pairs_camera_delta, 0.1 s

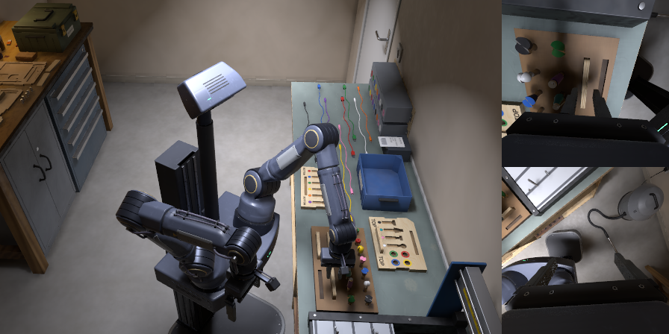R -17 352 1218, 0 75 66, -52 56 -64, 110. L 291 377 1605, 0 75 66, -100 -4 4, 28. Base. Camera 1426, 0 -75 -66

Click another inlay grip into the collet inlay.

R: position x=+0 y=+0 z=+0 rotation rx=-0.1 ry=+0.0 rz=+0.0 | L: position x=+1 y=+1 z=+3 rotation rx=-0.1 ry=+0.0 rz=+0.0 | base forward=+0 left=+0 turn_left=+0.0
